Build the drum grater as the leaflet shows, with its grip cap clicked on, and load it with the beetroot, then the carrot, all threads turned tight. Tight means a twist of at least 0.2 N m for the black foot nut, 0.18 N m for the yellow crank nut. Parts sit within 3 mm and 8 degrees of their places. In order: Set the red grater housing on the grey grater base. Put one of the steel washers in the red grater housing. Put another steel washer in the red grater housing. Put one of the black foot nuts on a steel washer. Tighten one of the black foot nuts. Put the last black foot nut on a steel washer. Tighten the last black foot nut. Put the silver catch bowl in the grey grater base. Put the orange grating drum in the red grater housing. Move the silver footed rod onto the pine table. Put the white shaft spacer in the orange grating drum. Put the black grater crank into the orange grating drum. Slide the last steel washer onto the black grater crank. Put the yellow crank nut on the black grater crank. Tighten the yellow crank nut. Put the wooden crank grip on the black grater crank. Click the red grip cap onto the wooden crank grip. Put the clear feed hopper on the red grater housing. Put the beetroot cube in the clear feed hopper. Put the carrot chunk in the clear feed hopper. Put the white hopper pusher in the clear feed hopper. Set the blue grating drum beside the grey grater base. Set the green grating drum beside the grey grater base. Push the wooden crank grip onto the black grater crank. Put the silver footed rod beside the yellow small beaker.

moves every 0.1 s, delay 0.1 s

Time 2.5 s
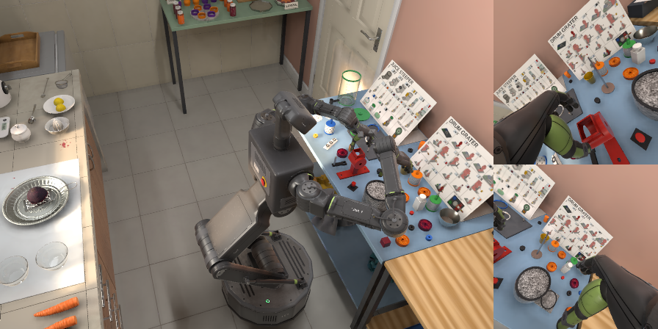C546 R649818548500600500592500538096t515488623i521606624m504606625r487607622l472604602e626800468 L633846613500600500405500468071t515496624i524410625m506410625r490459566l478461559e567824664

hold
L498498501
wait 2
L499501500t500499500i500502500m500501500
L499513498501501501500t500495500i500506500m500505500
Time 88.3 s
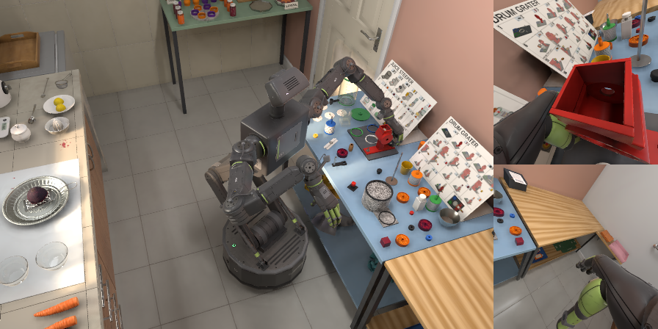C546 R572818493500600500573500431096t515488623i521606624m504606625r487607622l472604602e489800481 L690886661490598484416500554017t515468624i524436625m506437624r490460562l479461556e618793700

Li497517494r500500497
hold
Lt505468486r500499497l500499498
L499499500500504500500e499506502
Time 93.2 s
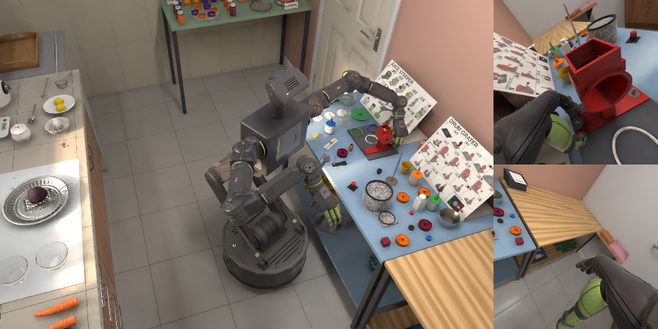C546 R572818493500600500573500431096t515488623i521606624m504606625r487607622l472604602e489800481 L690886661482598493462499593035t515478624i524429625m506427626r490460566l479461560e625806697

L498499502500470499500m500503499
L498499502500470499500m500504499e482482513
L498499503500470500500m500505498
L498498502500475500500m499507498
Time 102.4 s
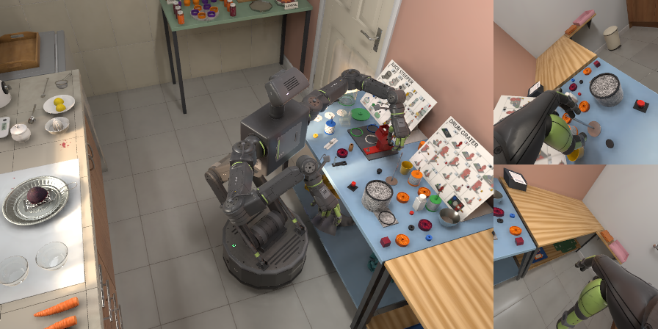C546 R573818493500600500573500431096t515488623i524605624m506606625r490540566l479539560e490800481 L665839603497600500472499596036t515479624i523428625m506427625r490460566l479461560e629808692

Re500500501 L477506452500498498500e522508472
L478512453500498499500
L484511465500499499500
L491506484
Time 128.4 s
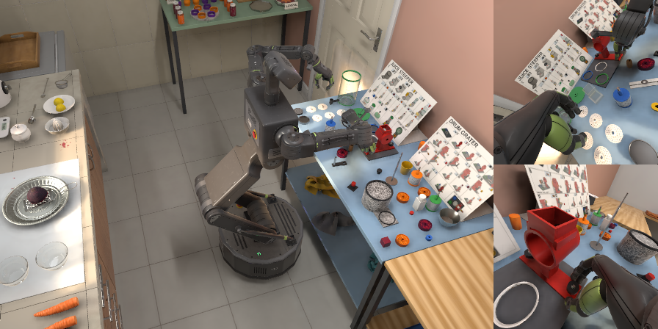C546 R657884651528594519555500416033t515522625i523570625m506570625r490540566l478539560e623809594 L601844728500600500402500518036t515479624i523428625m506427625r490460566l479461560e508811757

Ri500501500m500502500
Rm500502501
Rm500502501
R492498499
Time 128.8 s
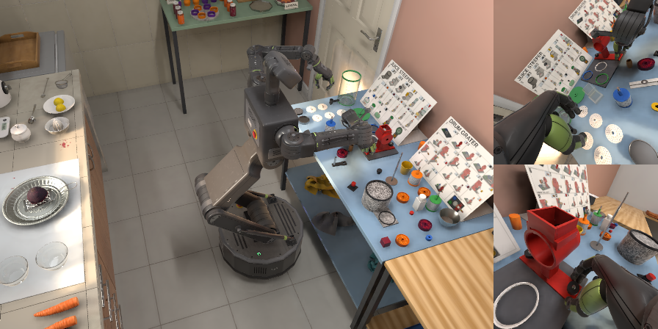C546 R657884651528594519555500416034t515522625i524571625m506572625r490540566l478539560e623809594 L601844728500600500402500518036t515479624i523428625m506427625r490460566l479461560e508811757

R478498500
R480498492
R498499480m500498500
R521499483
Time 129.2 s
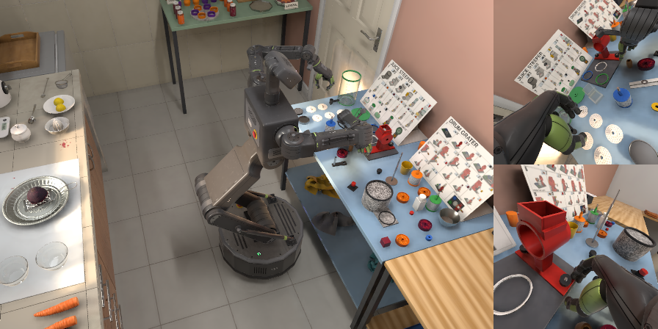C546 R652884647529594519555500416034t515522625i524572625m506572626r490540566l478539560e623808590 L601844728500600500402500518036t515479624i523428625m506427625r490460566l479461560e508811757

R537499504
R530499524
R508499531
R480500519t503505499
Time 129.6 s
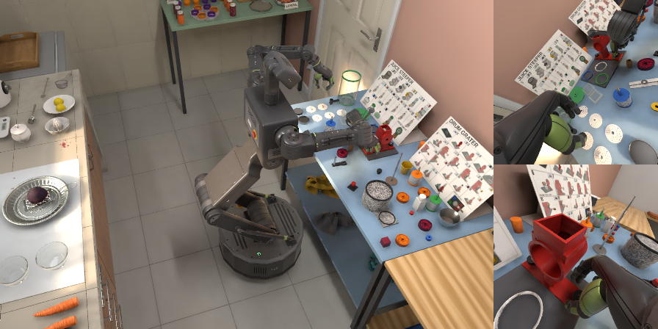C546 R663884654528594518555500416037t514521625i524571625m506574626r490540566l478539560e622810597 L602844728500600500402500518036t515479624i523428625m506427625r490460566l479461560e508811757

R460499495m500497499
R467500475t500500499m499495498
R490501468t500499500m499491497
R517499480i499495499m500498499
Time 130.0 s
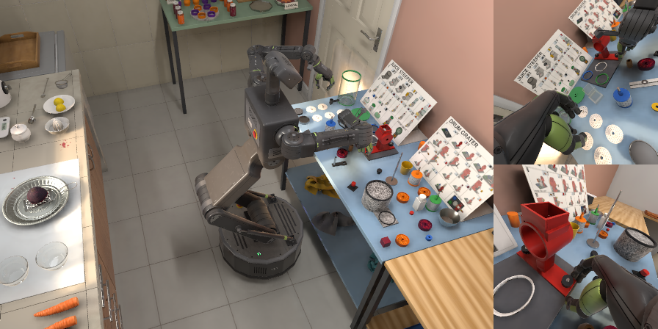C546 R653884647529594519555500416034t515522624i524572625m506571625r490540566l478539560e623808590 L601843728500600500402500518036t515479624i523428625m506427625r490460566l479461560e508811757

R536499505i500499500
R530499524m500501501
R508499531t507506500m500501501
R480500519
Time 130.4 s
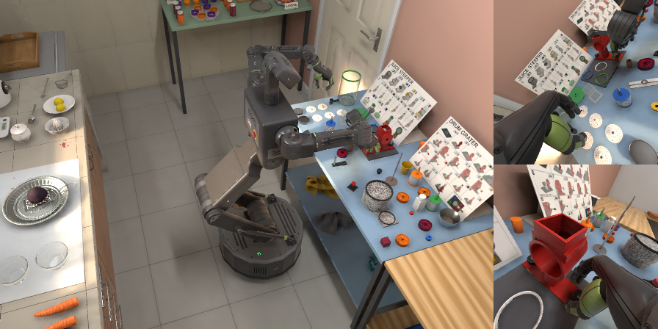C546 R662884654528594519555500416035t515521624i524571625m506571625r490540566l478539560e622810597 L602844728500600500402500518036t515479624i523428625m506427625r490460566l479461560e508811757

R461499493t501501500
R470499480
R496500486t499500500m498491498
R513499496i498493499m499496499
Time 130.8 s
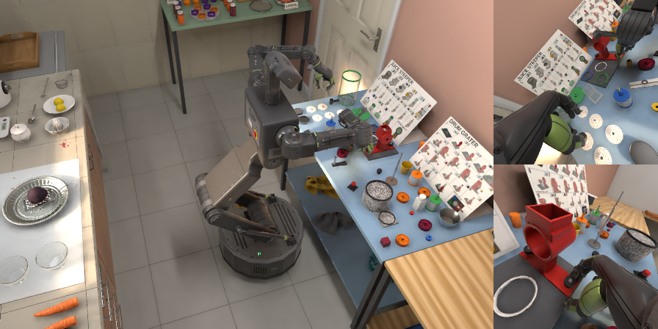C546 R654884650529594519555500416035t515522624i524573626m506572625r490540566l478539560e623809594 L601843727500600500402500518036t515479624i523428625m506427625r490460566l479461560e508811757

R511500499m500499499
Ri500499500m500501500
Ri500501500
hold
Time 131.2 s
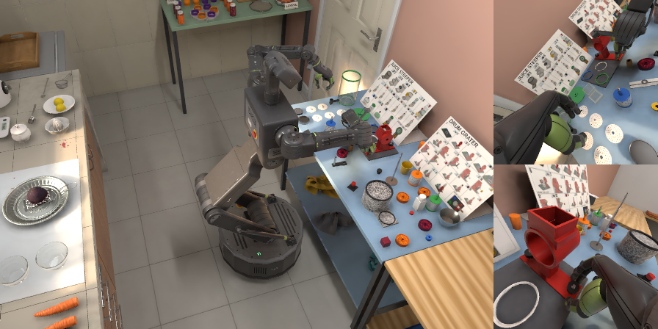C546 R657884651528594519555500416033t515522624i523571625m506570625r490540566l478539560e623809594 L601844728500600500402500518036t515479624i523428625m506427625r490460566l479461560e508811757

hold
R500499499500493500500
R500499499500485500500
R500498498500482500500
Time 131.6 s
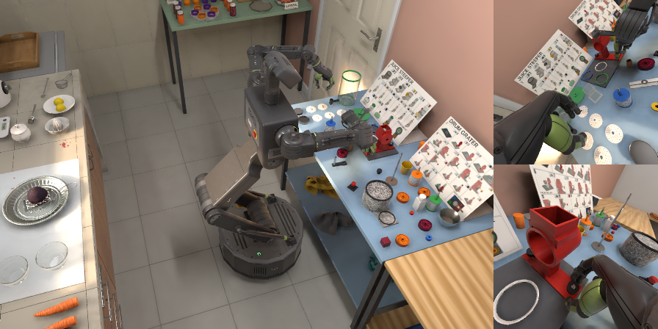C546 R657884651526594521563500423034t515523624i523571625m506571625r490540566l478539560e623808591 L601844728500600500402500518036t515479624i523428625m506427625r490460566l479461560e508811757

R500499497501484500500
R500499498501490500500
hold
hold
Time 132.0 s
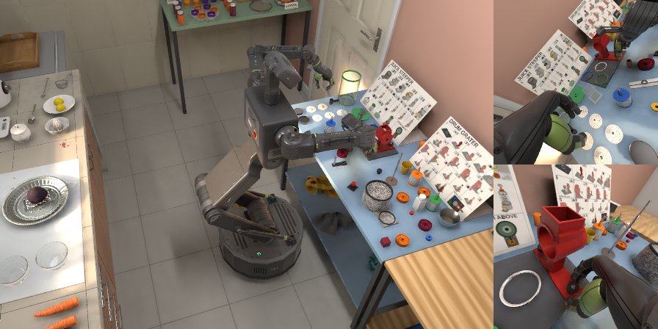C546 R657884650522594526575500434034t515523624i523571625m506571625r490540566l478539560e624806586 L601843728500600500402500518036t515479624i523428625m506427625r490460566l479461560e508811757

R499499499
Rt500505500i500496500m500496500
hold
R500499499i500496500m500495500
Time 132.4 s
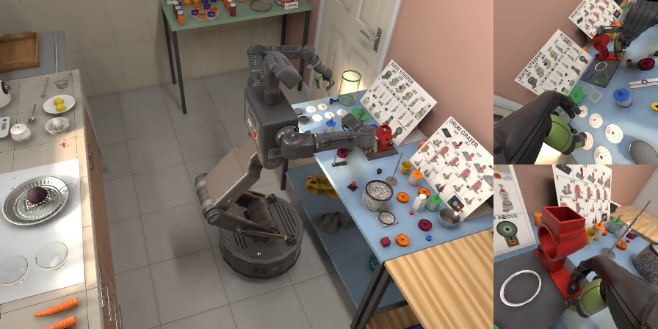C546 R657884650523594526575500433028t515526624i523569625m506569625r490540566l478539560e624806586 L601844728500600500402500518036t515479624i523428625m506427625r490460566l479461560e508811757

Rt500504500i500496500m500495500
Rt500504500i500496500m500495500
Rt500499500i500496500m500494500
Ri500495500m500493499
Ri500501500m500493499
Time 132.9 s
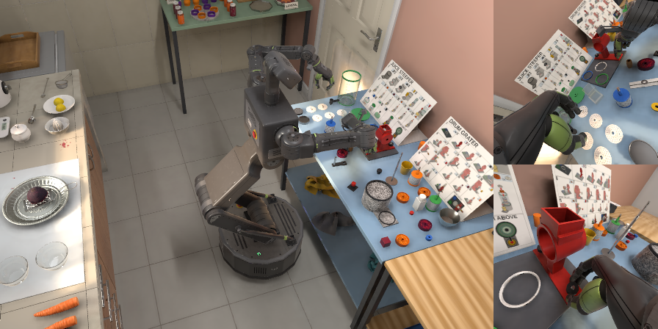C546 R658884650523594525574500433024t515526625i524563626m506567626r490540566l478539560e624806586 L601844728500600500402500518036t515479624i523428625m506427625r490460566l479461560e508811757

Rm500492499
Ri500502500
R498501502m500492499
Rm500491498
Rt500502500i500499500m500495498
Rt501509498i500496499m500492496r500500499l501500499
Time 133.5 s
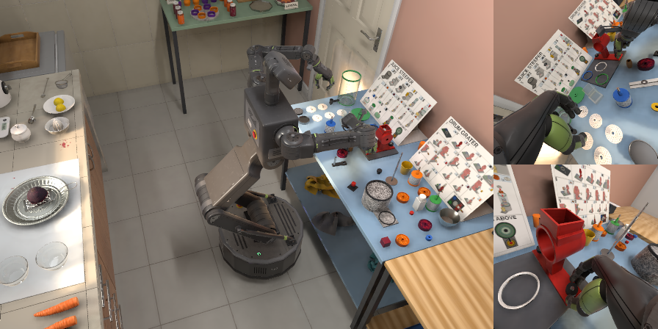C546 R658884650523594525574499433025t515525624i524565626m506566627r490540566l478539560e624806586 L601843728500600500402500518036t515479624i523428625m506427625r490460566l479461560e508811757

Rr500500498l501500498
Rt501508498i499495499m500493498
Rt501508498r500501498l500500498
R499500500t501509498i499495498m499492497r500501498
Rt501510498i499494498m499491497r500501498l500501498
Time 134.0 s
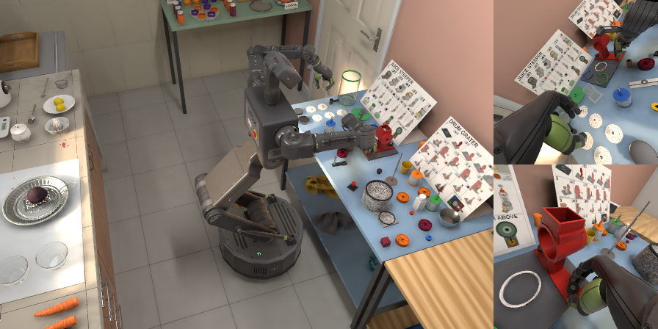C546 R658884650523594525575500433019t514529624i523564625m506563626r490541563l479539557e624806587 L601844728500600500402500518036t515479624i523428625m506427625r490460566l479461560e508811757

Rt501511497r500500498
Rt502513497m500491497l500501498
Rt502514496i499493498
R498500500500502500500t502515496m500490496r500500499
R499500501500511500500
R498500501500522500500t503516495i499491497m499488495r500501499l500500499
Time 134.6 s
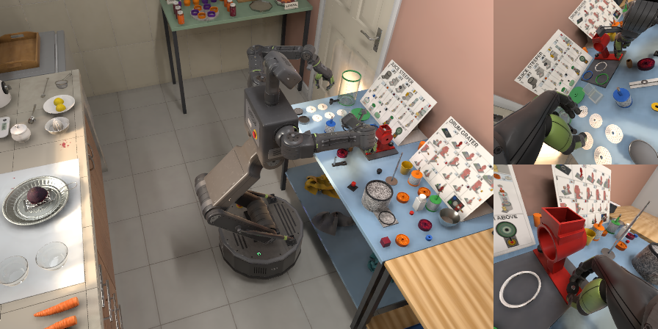C546 R658884650524594524573500431019t514529624i523563625m507563626r490541561l479540555e624807589 L601844728500600500402500518036t515479624i523428625m506427625r490460566l479461560e508811757

R498500501501528500500t504518494
R498500501501527500500
R498500501500517500500t506520493i498491497m499486494r499500499
hold
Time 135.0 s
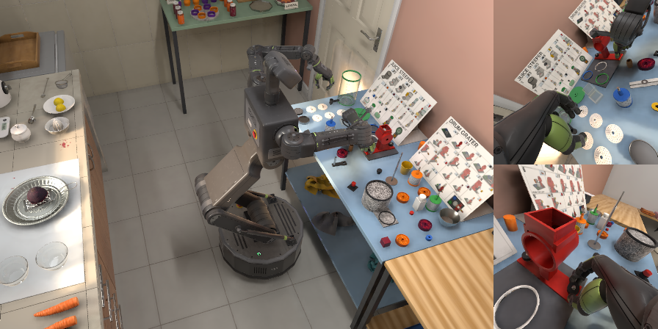C546 R658884651531594515544500410018t512530623i524563625m507564626r490542560l478540554e622811598 L601844728500600500402500518036t515479624i523428625m506427625r490460566l479461560e508811757

Rt507521493i498490497m499484493r500500499l500501499
Rt507522493i498489497m499483493
R499500499500503500500t508523492i498488496r500501499
R499500500500512500500t508525491m498482492r500501499l501500499
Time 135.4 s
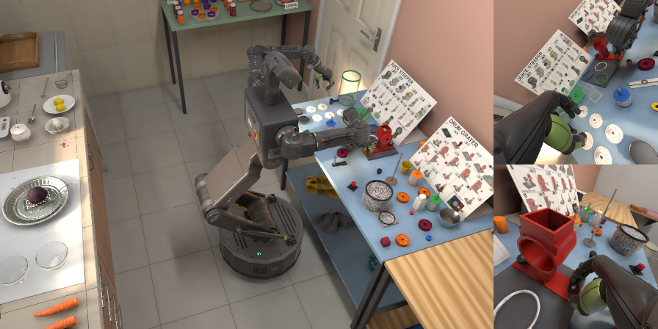C546 R658884651531594514541500409018t512530623i523563625m507564626r490542559l478541553e621811598 L601844728500600500402500518036t515479624i523428625m506427625r490460566l479461560e508811757

R499500501501523500500
R498500501501528500500t506527490i498488496m499481492r500500499e489518523
R497500501500527500500e487524522
R497500500500517500500t507528489m499480491r500500499l500500499
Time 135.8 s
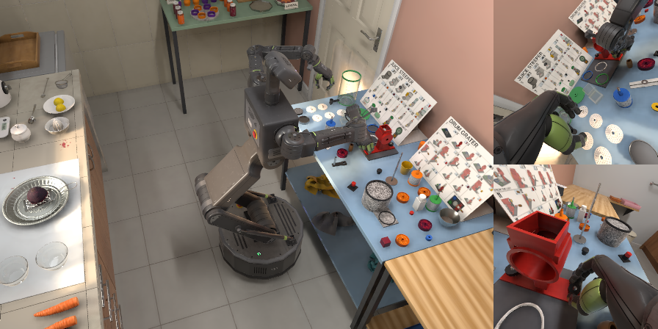C546 R658884651534594504511500401017t513530624i523561625m507564626r490542558l479541552e617818607 L602844728500600500402500518036t515479624i523428625m506427625r490460566l479461560e508811757

R497500500t508529488i498488495m497478489
hold
R497500499501501500500t509531487i498487495m497477489r500501499l500501499
hold
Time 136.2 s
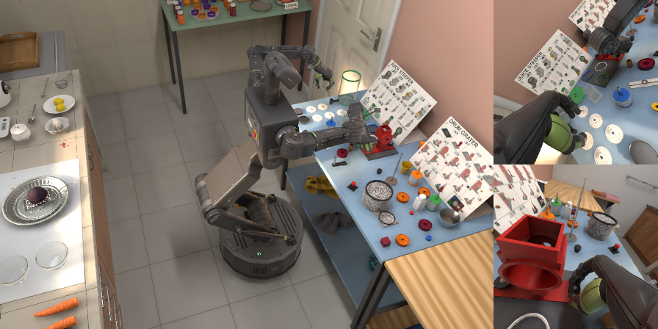C546 R658884651535594500501500400017t513531623i524561625m508565626r490542557l478541552e616819608 L602844728500600500402500518036t515479624i523428625m506427625r490460566l479461560e508811757

hold
R498500500500509500500e493510509
R498500501500517500500t509531487m495476488r499500499
R499500501500520500500
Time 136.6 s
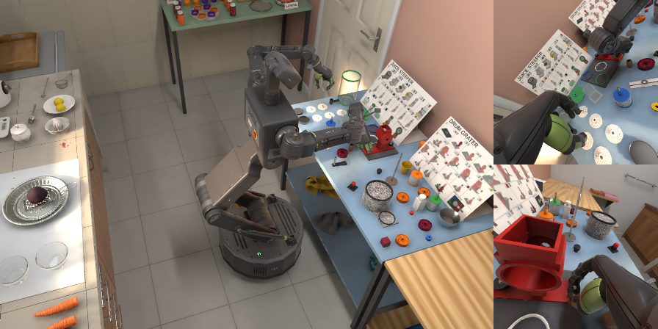C546 R658884651534594498493500400017t514531624i525560625m510564626r490543556l478542551e614822612 L601844728500600500402500518036t515479624i523428625m506427625r490460566l479461560e508811757

R499500501500519500500
R498500500501513500500
Rt511531486
hold
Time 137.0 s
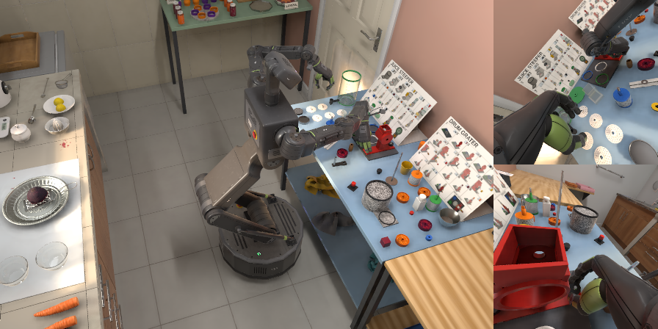C546 R658884651533594490472500404016t513531623i524560624m509565626r489543556l478542551e609823619 L601844728500600500402500518036t515479624i523428625m506427625r490460566l479461560e508811757

hold
Rt510524491i498492497m496481491
Rt503508498i499497499m498493498
Rt500499500i500501500m500501500
Rt500497500i500503500m501503500
Rt501495500i500505500m501504500
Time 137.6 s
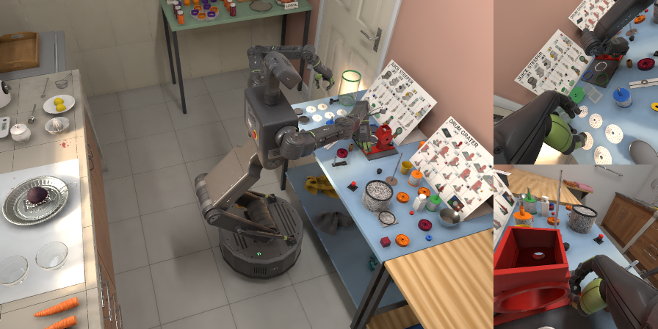C546 R658884651533594490472500404020t512529624i525561625m509567627r489543556l478542551e609823619 L601844728500600500402500518036t515479624i523428625m506427625r490460566l479461560e508811757

Rt502492500i500509500m499507499r500498504l500498504
Rt502494501i499510500m498507499r500499503l500499503
Rt502497501i499507500m497505499r500498507l501498506
R500499498i499502501m497501500r500500504l501500503
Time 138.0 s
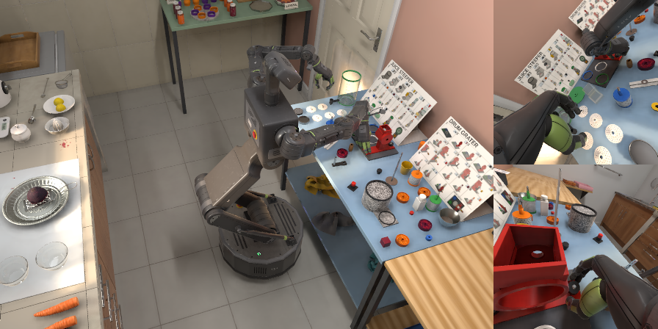C546 R658884651533594491471500404036t514522624i524572625m508574625r490542559l478541554e609824619 L601844728500600500402500518036t515479624i523428625m506427625r490460566l479461560e508811757

Ri500499500m499498500r500500504l500500503
Ri500498500r500500502l500500502
Rm500497500r500500502
R499499499500498500500
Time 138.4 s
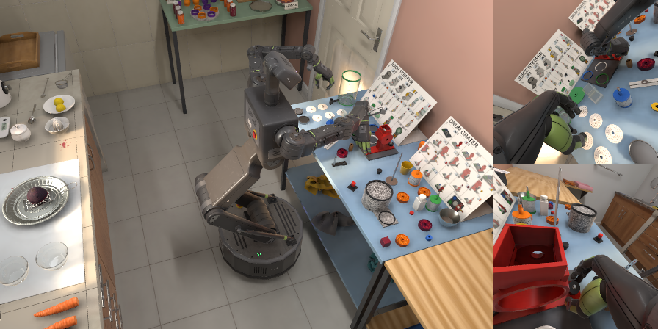C546 R658884651533594490471500404035t515522624i524571625m507572625r490541564l478540558e609824619 L601844728500600500402500518036t515479624i523428625m506427625r490460566l479461560e508811757

R499499499500489500500r500500501l501500501
R498499498500480500500r500499501
R498499497500474500500
R499499496500472500500l500499501e517498467
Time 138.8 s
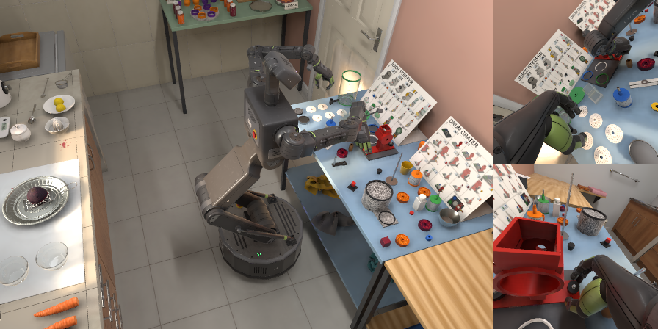C546 R657884651534594499497500400034t515522625i524571625m506570625r490540566l479540559e615821610 L601844728500600500402500518036t515479624i523428625m506427625r490460566l479461560e508811757

R499499496501470500500e515500465
R499499497501470500500e513494468
R500499497500470500500
R500500497500470500500m500501500
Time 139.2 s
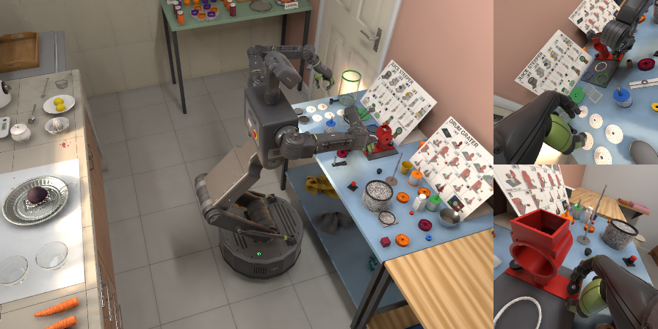C546 R657884651532594514540500408034t515522625i524571625m506570625r490540566l478539560e622819596 L601844728500600500402500518036t515479624i523428625m506427625r490460566l479461560e508812757

R500499497500470500500
R500499497500470500500
R500499498500478500500
R499499498500490501500
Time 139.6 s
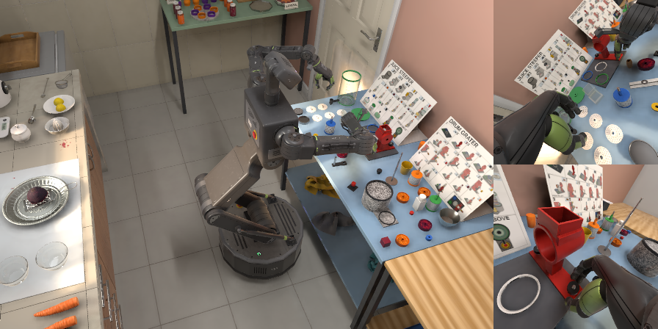C546 R657884650524594525573500432034t515522625i524571625m506571625r490540566l478539560e624815584 L601843728500600500402500518036t515479624i523428625m506427625r490460566l479461560e508812757

hold
R500498500501500500500
hold
Rt500502500i500499500m500499500
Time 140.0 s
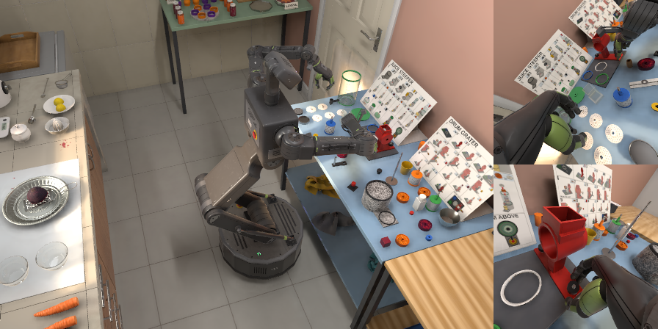C546 R657884651522594526575500434034t515522625i524571625m506571625r490540566l478539560e625814583 L601844728500600500402500518036t515479624i523428625m506427625r490460566l479461560e508812757

Rt500505500i500496500m500495500
R500499499t500505500i500496500
Rt500505500i500495500m500495500
Rt500505500i500495500m500495500
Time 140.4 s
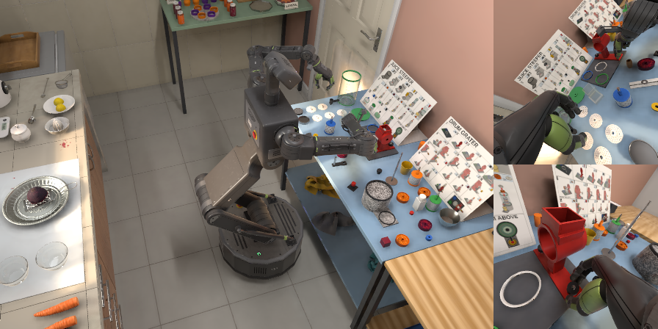C546 R658884650523594526575500433026t515527625i524567625m506569626r490540566l478539560e625814583 L601844728500600500402500518036t515479624i523428625m506427625r490460566l479461560e508812757

Rt500505500i500495500m500494500
Rt500500499i500495500
Rt500499499i499500500m500493499
R499501501i500501500m500492499
hold
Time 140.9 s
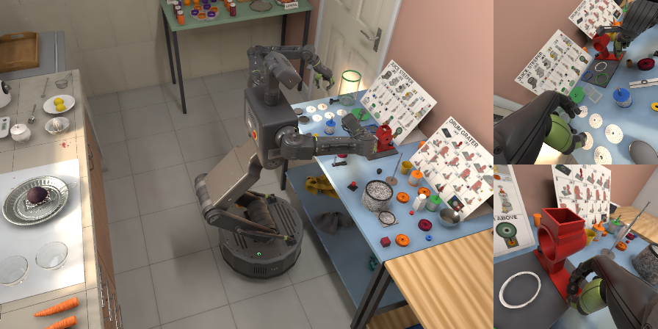C546 R658884650523594525574500433024t515526624i524564626m506567627r490540566l478539560e625814583 L601844728500600500402500518036t515479624i523428625m506427625r490460566l479461560e508812757

Ri500499500m500497499
Rt501508499i499495499m500494497r500500499l501500499
Rr500500498l501501498
Rt500508499i499495499m500495498
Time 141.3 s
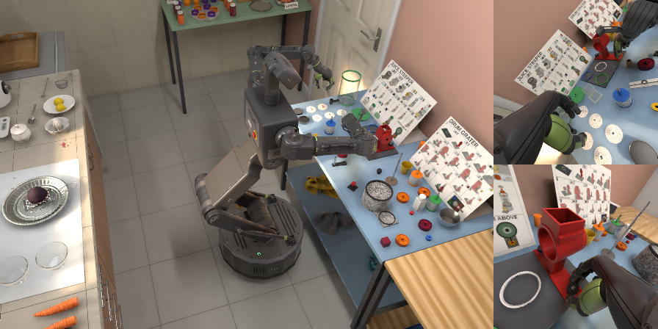C546 R658884651523594525575500433020t515529624i524563626m506565626r490540565l479539559e624814583 L601844728500600500402500518036t515479624i523428625m506427625r490460566l479461560e508812757

Rt500507498i499495498m500494498r500501498l500501498
Rt500508498i499494498m500493498r500501498l500500498
Rt501509497
Rt501510497i499493498m499492497r500500498
Rt501511497l500500499
Rt501512497i499492498m499491497
Rt501514496r500500499l500501499
R498500500500507500500
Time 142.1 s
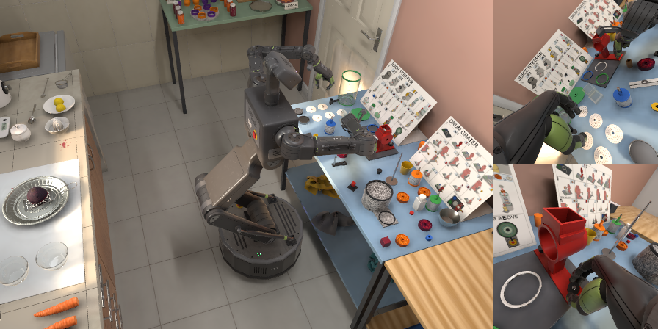C546 R658884651523594526575500433018t515530624i524562625m506564625r490541561l478540556e625814583 L601844728500600500402500518036t515479624i523428625m506427625r490460566l479461560e508812757

R498500500500517500500t501516495i499491497m500490496r500501499l501500499
R498500501500523500500
R497500501500525500500t503518495i498491497m500488496r500501499
R497500500500520501500t505519494i498491497m499487495r500500499l500500499
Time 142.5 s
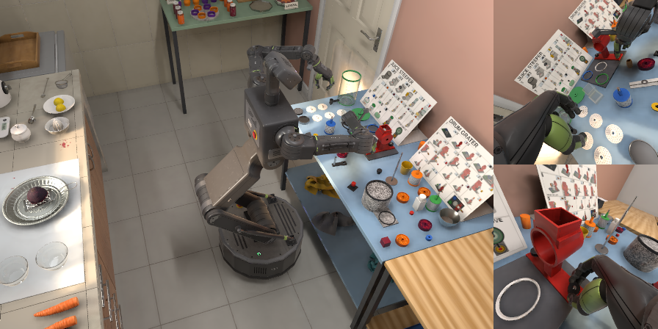C546 R658884651529594519556500417018t512531623i524561625m507566626r490542560l479540555e623817592 L601844728500600500402500518036t515479624i523428625m506427625r490460566l479461560e508812757

R497500499500510501500t507519494i498490497m498485494
Rt509520493i498489496m498483493r500500499l500501499
hold
Rt510522492i497488495r500501499
